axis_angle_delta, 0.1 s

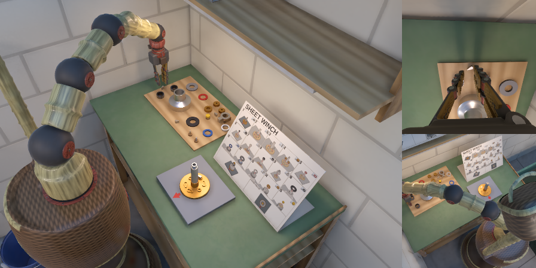R 595 542 71, 0 0 -100, 99 15 0, 26. Base. Camera 128 -777 1104, 33 61 -72, 88 -47 0

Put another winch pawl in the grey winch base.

position: 0.2 0.2 0.0; rotation: 0.00 0.00 1.00 19.5
